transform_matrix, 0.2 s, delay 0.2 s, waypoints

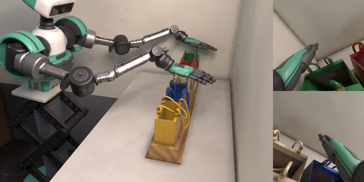R 728 19 169, 33 10 -94, 94 -5 32, 29, tips 55 104 74, 27 144 96, 4 153 102, -18 145 97, -40 123 85. L 728 486 166, 32 -11 -94, -95 -10 -31, 30, tips 55 -104 74, 27 -143 97, 4 -154 102, -17 -145 97, -40 -123 85. Base. Camera 798 -1056 641, -26 87 -42, 96 28 -1
right matrix: 0.017 0.945 0.328 0.728 0.994 -0.052 0.097 0.019 0.109 0.324 -0.940 0.169; gripper: 0.029; thumb: 0.055 0.104 0.074; index: 0.027 0.144 0.096; middle: 0.004 0.153 0.102; ring: -0.018 0.145 0.097; little: -0.040 0.123 0.085
left matrix: 0.057 -0.945 0.322 0.728 -0.990 -0.096 -0.106 0.486 0.131 -0.313 -0.941 0.166; gripper: 0.030; thumb: 0.055 -0.104 0.074; index: 0.027 -0.143 0.097; middle: 0.004 -0.154 0.102; ring: -0.017 -0.145 0.097; little: -0.040 -0.123 0.085
base: 0.000 0.000 0.000

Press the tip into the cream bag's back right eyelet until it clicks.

right matrix: 0.019 0.944 0.328 0.730 0.994 -0.054 0.098 0.018 0.110 0.324 -0.939 0.181; thumb: 0.054 0.104 0.075; little: -0.040 0.124 0.085
left matrix: 0.019 -0.945 0.328 0.728 -0.992 -0.059 -0.114 0.493 0.127 -0.323 -0.938 0.141; index: 0.027 -0.144 0.097
